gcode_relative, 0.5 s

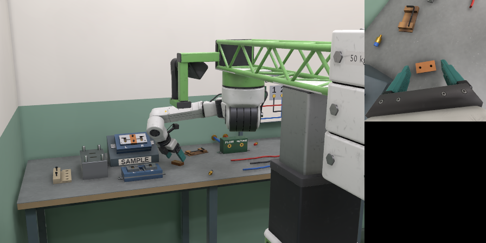R 890 81 863, 36 -52 -77, -82 -57 0, 78. Base. Camera -884 575 1455, 93 -28 -22, -29 -96 -1

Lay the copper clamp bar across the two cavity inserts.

G91 G1 X7.5 Y-9.4 Z-8.5
